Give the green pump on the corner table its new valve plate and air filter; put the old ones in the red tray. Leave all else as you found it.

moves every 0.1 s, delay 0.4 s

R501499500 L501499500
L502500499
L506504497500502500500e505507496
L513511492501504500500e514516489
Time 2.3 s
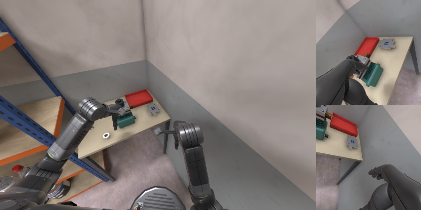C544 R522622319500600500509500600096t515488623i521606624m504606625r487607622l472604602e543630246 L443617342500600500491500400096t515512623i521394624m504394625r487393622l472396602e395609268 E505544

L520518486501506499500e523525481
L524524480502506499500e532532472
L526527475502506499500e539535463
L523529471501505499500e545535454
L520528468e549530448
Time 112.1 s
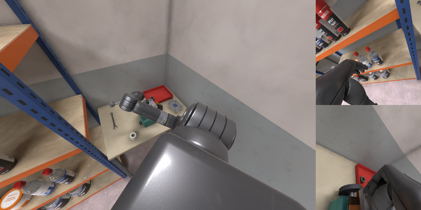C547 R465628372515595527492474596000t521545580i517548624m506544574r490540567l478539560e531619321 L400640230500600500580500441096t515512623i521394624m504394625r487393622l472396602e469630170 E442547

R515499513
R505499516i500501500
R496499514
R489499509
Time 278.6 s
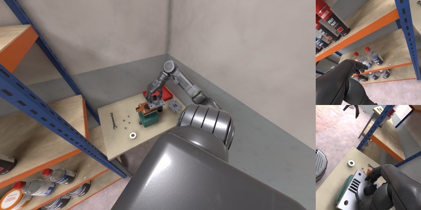C547 R501617370499600501406499465049t515512624i524576625m507576625r490543556l478542551e567598327 L400640230500600500580500441096t515512623i521394624m504394625r487393622l472396602e469630170 E442547

R515552499500501499500
R507556499t503529495
R501556500
R499556500
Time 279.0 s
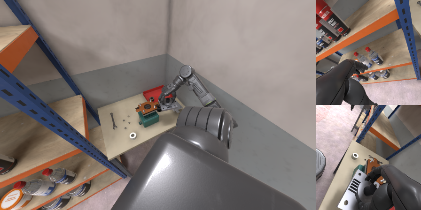C547 R518628370499600501403500477049t515512624i524576625m507576625r490543556l478542551e574602314 L400640230500600500580500441096t515512623i521394624m504394625r487393622l472396602e468630170 E442547

R498551500
R499545499
R499534499
R499523500
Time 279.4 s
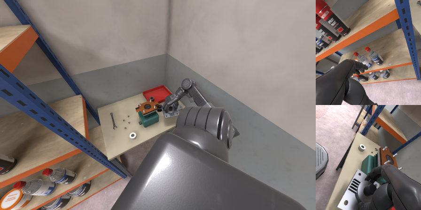C547 R520648369500600501403500477049t515512624i524576625m507576625r490543556l478542551e572608308 L400640230500600500580500441096t515512623i521394624m504394625r487393622l472396602e468630170 E442547

R498513500
R498507500
hold
R499500499t501522496i499489498m499489497
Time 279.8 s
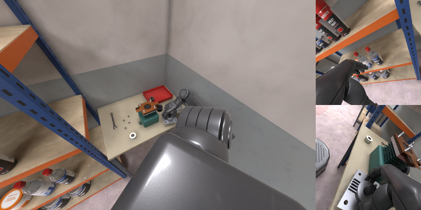C547 R520665369500600501403500477049t516512625i524576625m507576625r490543556l478542551e569611307 L400640230500600500580500441096t515512623i521394624m504394625r487393622l472396602e469630170 E442547

Rt500508499i500496499m500496499
Rt500499500i500501500m500501500
Rt500499500
Rt500499500i500502500m500502500
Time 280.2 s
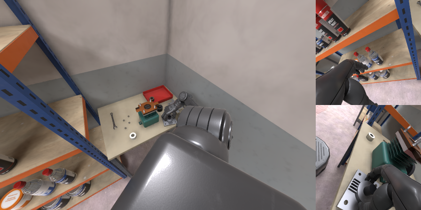C547 R520668370500600501403500477049t515512624i524576625m506576625r490543556l478542551e568612307 L400640230500600500580500441096t515512623i521394624m504394625r487393622l472396602e469630170 E442547

Rt500498500i500502500m500502500
Rt500496500i500506500m500507500r500499501l500499501
Rt500492500i500511500m500511500r500499502
Rt500495500r500498506l500499504
R499499500t500498500r500499504l501499504
R499498500r500497504l501499506
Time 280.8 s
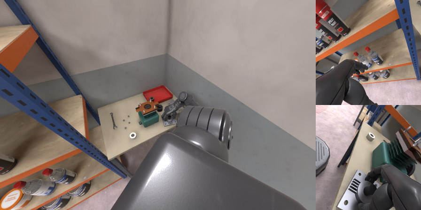C547 R520668370500600501403500477060t515507624i524581625m507582625r490543556l478541551e568612307 L400640230500600500580500441096t515512623i521394624m504394625r487393622l472396602e469630170 E442547

R499491500t500501500r500499505
R499482500l501499504
R499474500r500501503l500500502
R499471500
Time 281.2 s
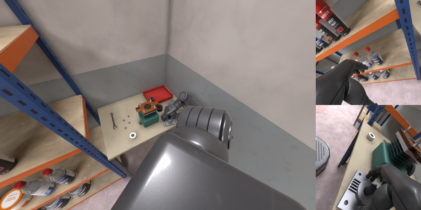C547 R520668370500600501403500477071t515504624i524589625m507589625r490540562l478540556e568612307 L400640230500600500580500441096t515512623i521394624m504394625r487393622l472396602e469630170 E442547

R499474499r500500501
R499481500
R498489500
hold
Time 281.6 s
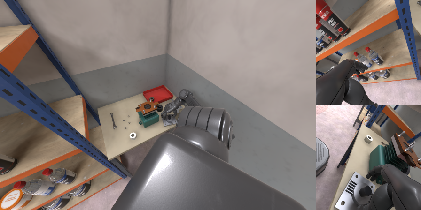C547 R520659370500600501403500477071t515504624i524589625m507589625r490540565l478539559e570610307 L400640230500600500580500441096t515512623i521394624m504394625r487393622l472396602e469630170 E442547

hold
hold
hold
R499499499
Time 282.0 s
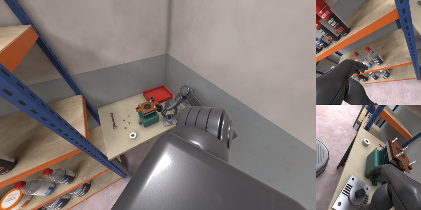C547 R520655370500600501403500477071t515504624i524589625m507589625r490540566l478539559e572609308 L400640230500600500580500441096t515512623i521394624m504394625r487393622l472396602e469630170 E442547

Rt500498500i499503501m499495499
Rt500493501i496508501m498478491
Rt500488500i494512500m499458469
Rt500487499i493512498m500462455
Rt500491498i494508498m502478460
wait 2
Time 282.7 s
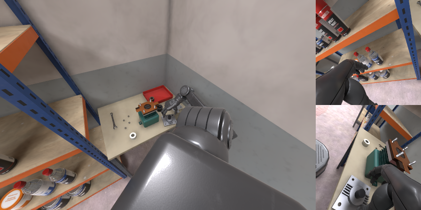C547 R520655369500600501403500477070t515497625i521598626m505565614r490540566l478539559e572609308 L400640230500600500580500441096t515512623i521394624m504394625r487393622l472396602e469630170 E442547

Rm500500498
hold
hold
hold
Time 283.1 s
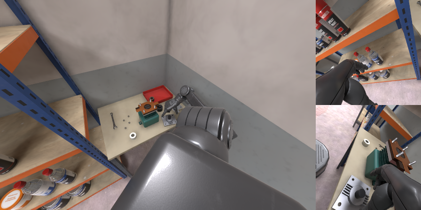C547 R520655369500600501403500477072t515488623i515606624m506543574r490540566l478539559e572609308 L400640230500600500580500441096t515512623i521394624m504394625r487393622l472396602e469630170 E442547

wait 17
R503488500
R509474500
R514457499
R513450499500501500500
R502451499500504500500
R490460500500508500500
R482474501500514500500
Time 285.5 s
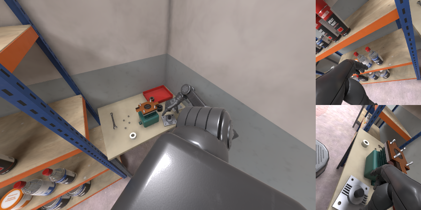C547 R523649369500600501403500477072t515488623i515606624m506544574r490540566l478539559e574606308 L400640230500600500580500441096t515512623i521394624m504394625r487393622l472396602e469630170 E442547

R480483502500518500500
R480489501499521500500
R479491500499522501500
R477492500500522501500
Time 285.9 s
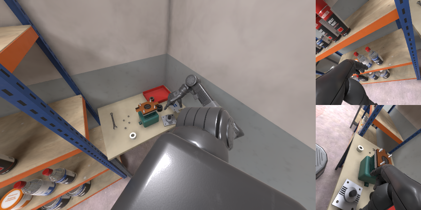C547 R522631370500600502401500487072t515488623i515606624m506544574r490540566l478539559e576604309 L400640230500600500580500441096t515512623i521394624m504394625r487393622l472396602e468630170 E442547

R475493501500522500500
R472493501500521500500e487512499
R470494501500522500500
R469494501500522501500
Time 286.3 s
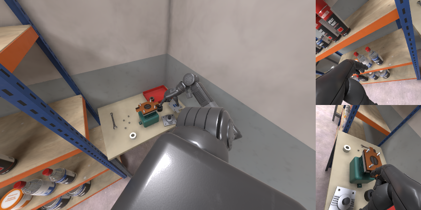C547 R515628370499600501401499512072t515488623i515606624m506544574r490540566l478539559e574607307 L400640230500600500580500441096t515512623i521394624m504394625r487393622l472396602e468630170 E442547

R470494501500522500500
R471494501500521501500
R472494501500522500500
R474496501500522500500
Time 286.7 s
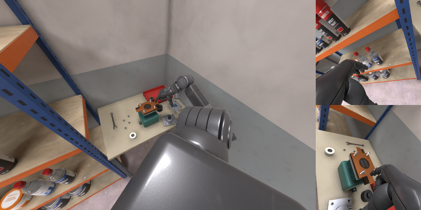C547 R505626370500600501408499540072t515488623i515606624m506544574r490540566l478539559e569611307 L400640230500600500580500441096t515512623i521394624m504394625r487393622l472396602e468630170 E442547

R475496501501522500500
R478497500500522501500
R479498500500521501500
R474501501500517500500
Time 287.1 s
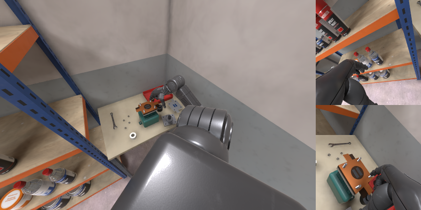C547 R495624371499600501424499565072t515488623i515606624m506544574r490540566l478539559e562614311 L400640230500600500580500441096t515512623i521394624m504394625r487393622l472396602e469630170 E442547

R471506501500512500500
R478513501
R489518500
R497514500
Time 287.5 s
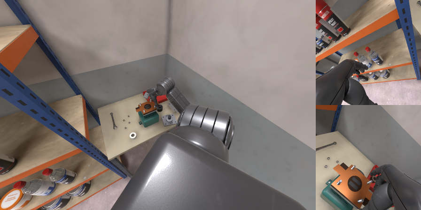C547 R487623371499600501445498584072t515488623i515606624m506544574r490540566l478539559e553617313 L400640230500600500580500441096t515512623i521394624m504394625r487393622l472396602e469630170 E442547

hold
hold
hold
hold
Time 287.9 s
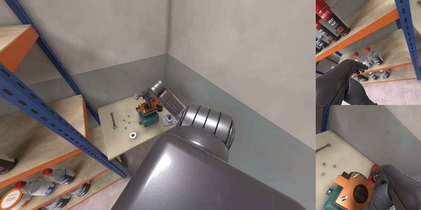C547 R480628371499600501452499588072t515488623i515606624m506544574r490540566l478539559e549619312 L400640230500600500580500441096t515512623i521394624m504394625r487393622l472396602e469630170 E442547

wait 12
R499507500500500499500
R499514500
R499518499
R499515499
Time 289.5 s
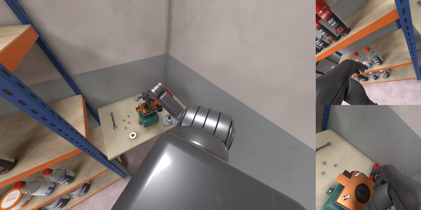C547 R480629372499600501451498587072t515488623i515606624m506544574r490540566l478539559e549619312 L400640230500600500580500441096t515512623i521394624m504394625r487393622l472396602e469630170 E442547

R499509499
hold
hold
hold
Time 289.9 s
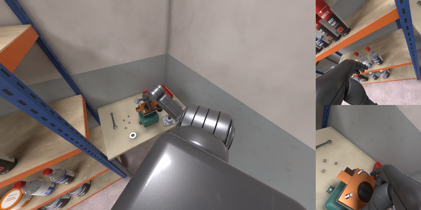C547 R480635372499600501451499587072t515488623i515606624m506544574r490540566l478539559e550620310 L400640230500600500580500441096t515512623i521394624m504394625r487393622l472396602e469630170 E442547

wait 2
Rt500504501i500489502
hold
Rt500504501
Rt500506501i500496501
Rt500513503i500489502m500500498r500500498l501500499
Rt500520504i501482503m500500497r500500497l501500497
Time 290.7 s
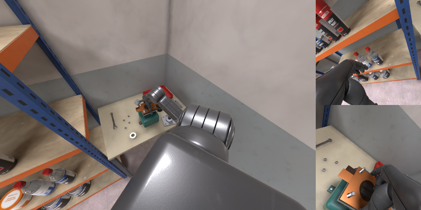C547 R480636371499600501451499587066t515490624i515599625m506544574r490540566l478539559e550620309 L400640230500600500580500441096t515512623i521394624m504394625r487393622l472396602e469630170 E442547

Rt500521503i501479502m500500497
Ri501479502m500500497r500500497
Rm500500497r500500497l501500498
Rm500500497l501500498
Rm500500497r500500497l500500498
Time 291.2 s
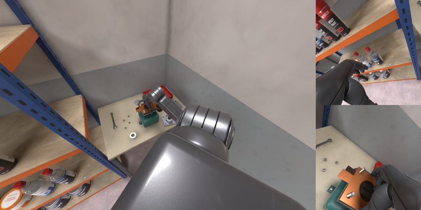C547 R480636371499600501451499587064t515492624i515598625m506544572r490540564l479539557e550620309 L400640230500600500580500441096t515512623i521394624m504394625r487393622l472396602e469630170 E442547

Rm500500497l500500498
hold
Rm500500497r500501498l500501498
hold
R499500500
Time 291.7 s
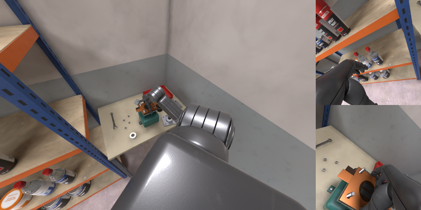C547 R480636372499600501451499587063t515493624i515598625m506544566r490540559l479540554e550620309 L400640230500600500580500441096t515512623i521394624m504394625r487393622l472396602e469630170 E442547

R499501501t501520503m500501498r499501499l500501499
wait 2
R498498500r500501499l500501499
R498496500
R498492500
R499489500
hold
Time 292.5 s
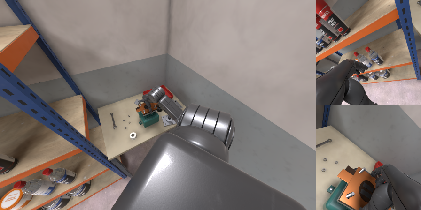C547 R480636372499600501451499587064t515493624i515597625m506545563r490541557l478541552e550620309 L400640231500600500580500441096t515512623i521394624m504394625r487393622l472396602e469630171 E442547

R499494499
hold
hold
R499501499
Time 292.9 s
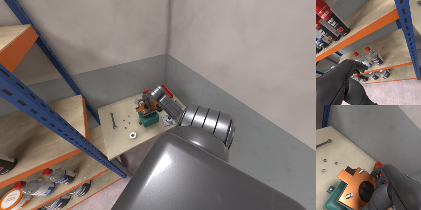C547 R480633372500600501451499587063t515493625i515597625m506545563r490542556l478542551e550620310 L400640230500600500580500441096t515512623i521394624m504394625r487393622l472396602e469630170 E442547

Rt500516502i500483502r500501500
R499500499t500514501i500483501
Rt501515501i501482501
hold
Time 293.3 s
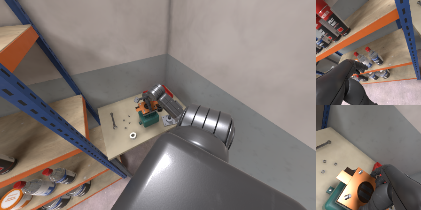C547 R480632372500600501452499587056t515499626i515595626m506545563r490542556l478542551e549620311 L400640230500600500580500441096t515512623i521394624m504394625r487393622l472396602e469630170 E442547

Rt501512501i501483501
hold
Rt500507500i500487501m500500502r500500501l501499501
Rt500495500i500499501m500499506r500500503l501498503
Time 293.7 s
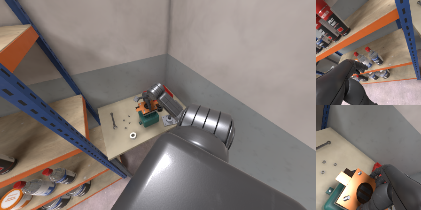C547 R480631372500600501452499587050t515504626i515593626m506545563r490543556l478542551e549619312 L400640230500600500580500441096t515512623i521394624m504394625r487393622l472396602e469630170 E442547

Rt500485497i500510498m500498508r500498508l501497506
Rt500483496i500512497m500500506r500498505l500499505
R500502498t500484496i500512497m500500506r500499503l500499503
Ri500506498r500500502l500500502
Rt500498500i500501500m500500503
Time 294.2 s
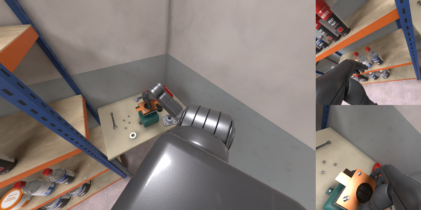C547 R480631372500600501452499587055t515500626i515596626m506543568r490542560l479540554e549620312 L400640230500600500580500441096t515512623i521394624m504394625r487393622l472396602e469630170 E442547

Rr500500502l500500502
Rr500500502
Rt500502501
R499499499l501500501
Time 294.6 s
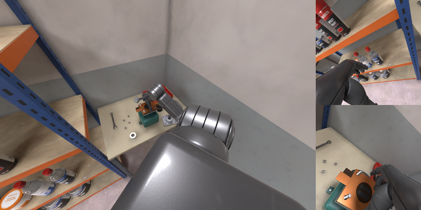C547 R480632372500600501451499587075t515485622i515607623m506543574r490541564l478539558e549620311 L400640230500600500580500441096t515512623i521394624m504394625r487393622l472396602e469630170 E442547

R499498498
R499497498
hold
R498497499
hold
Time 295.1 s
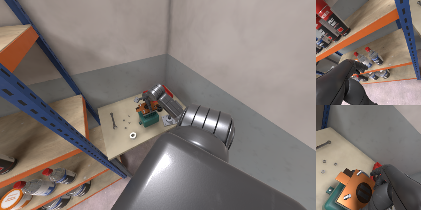C547 R480632372499600501451499587072t515488623i515606624m506544574r490541566l479539559e550620311 L400640230500600500580500441096t515512623i521394624m504394625r487393622l472396602e469630170 E442547

hold
hold
R499505500
R500509500
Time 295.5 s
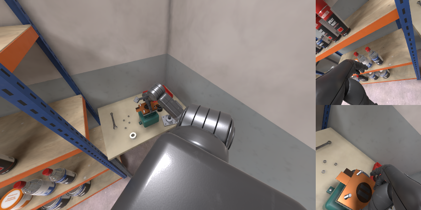C547 R480631371499600501451499587072t515488623i515606624m506544574r490541566l479539560e549620311 L400640230500600500580500441096t515512623i521394624m504394625r487393622l472396602e469630170 E442547

R500512500
R499510500
hold
hold
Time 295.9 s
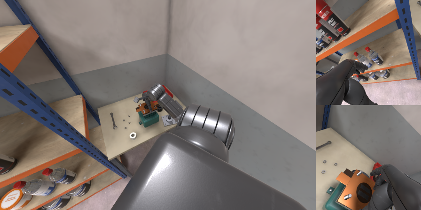C547 R480633371500600501451499587072t515488623i515606624m506544574r490541566l479539560e550620310 L400640230500600500580500441096t515512623i521394624m504394625r487393622l472396602e469630170 E442547

hold
Rt500507501i500497501
Rt500509501i500495501
Rt500508501i500496501
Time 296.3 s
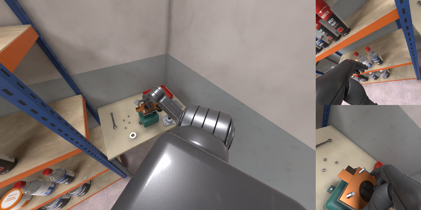C547 R480636371499600501451499587070t515489623i515605624m506544574r490541566l479539560e550620309 L400640230500600500580500441096t515512623i521394624m504394625r487393622l472396602e469630170 E442547

Rt500502501i500497501
Rt500508502i500490503m500500499r500500499l500500499
Rt500516502i500482503m500500497r500500497l500500497
Rt501522502i501477504
Rm500500497r500500497l501500497
Rm500500497r500500497l501501498
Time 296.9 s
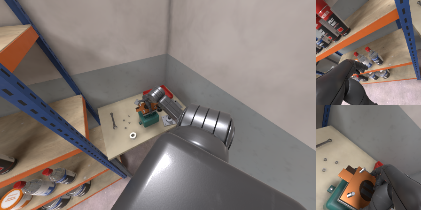C547 R480636371499600501451499587065t515494624i515603625m506544574r490541566l479539560e550620309 L400640230500600500580500441096t515512623i521394624m504394625r487393622l472396602e469630170 E442547

Rm500500497l501501498
Ri500479503m500500497r500500497l500500498
hold
Rm500500497r500500497l500500498
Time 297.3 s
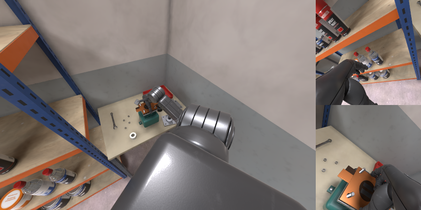C547 R480635372499600502451498587062t515495624i515601625m506544570r490541562l479539556e550620309 L400640230500600500580500441096t515512623i521394624m504394625r487393622l472396602e469630170 E442547

hold
R499499500
R499497500t500521502m500501497r499501498l500501499
R499494500
R499490500
R499490500r500501499l500501499
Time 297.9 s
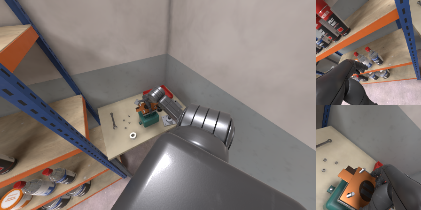C547 R480635372499600502451498587062t515495624i515600625m506544565r491541558l479540553e550620309 L400640230500600500580500441096t515512623i521394624m504394625r487393622l472396602e469630170 E442547

R498493500
R498497500
R498501501
Rt501518501i501487501r500501499
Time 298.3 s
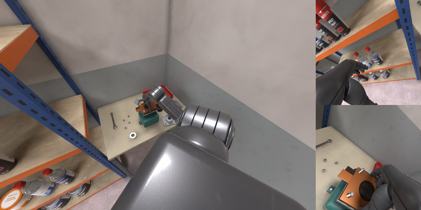C547 R480633371499600501451499587062t515496625i515599626m506545563r490541557l479541552e550620310 L400640230500600500580500441096t515512623i521394624m504394625r487393622l472396602e469630170 E442547

R498500501500500500500
hold
Ri501488501
hold
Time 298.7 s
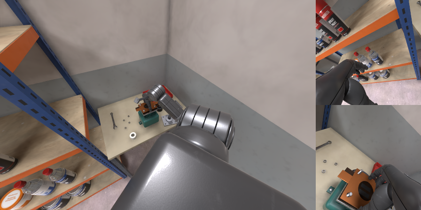C547 R480632372499600502451498587056t515498625i514591627m506545563r490542556l478542551e550620311 L400640231500600500580500441096t515512623i521394624m504394625r487393622l472396602e468630171 E442547

Rt501516501i501490501
Rt500506501i500496501
Rt500499500i500501500
Rt500499500
Rt500499500i500502499
Rt500499500i500504499
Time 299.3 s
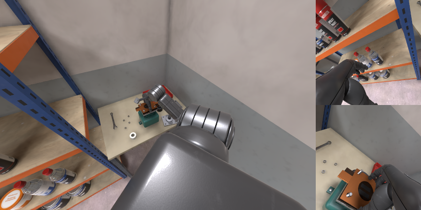C547 R480632371499600502451497587056t515497625i515591627m506545563r490543556l478542551e550620310 L400640231500600500580500441096t515512623i521394624m504394625r487393622l472396602e468630171 E442547

Rt500496499i500508498m500500501r500500501
Rt501494499i501514497m500499505r500499502l500499501
Ri501518495m500498507r500498506l501498505
Rt500497499i501518494m500498508r500499504l500498504
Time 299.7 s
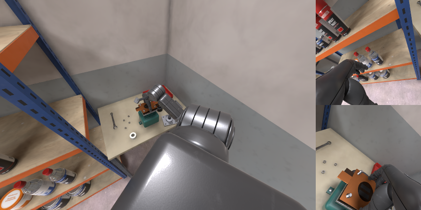C547 R480632371499600502451497587058t515494624i514590628m506545563r490543556l478542551e550620310 L400640231500600500580500441096t515512623i521394624m504394625r487393622l472396602e469630171 E442547

Ri501508497m500500506r500499503l501498504
Rt500499500i500501500m500501504r500498503l501498503
Rt500499500r500498504l501499503
hold
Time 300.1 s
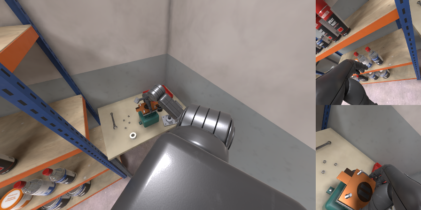C547 R480632371499600502451498587069t515489623i515603625m506543568r490541559l479540554e550620310 L400640230500600500580500441096t515512623i521394624m504394625r487393622l472396602e469630170 E442547

Rm500500501r500500502
Rl500501501
Rr500501501
hold
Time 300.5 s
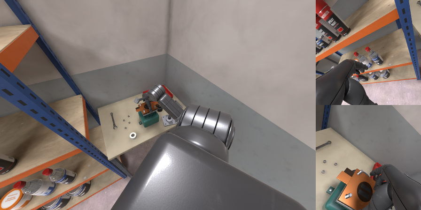C547 R480632371499600502451498587072t515488623i515606624m506544574r490539564l479538558e550620310 L400640230500600500580500441096t515512623i521394624m504394625r487393622l472396602e469630170 E442547

Rr500501501l500500501
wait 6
R498499501
R498498502499500499500
R497497502
R497497501
R498498500
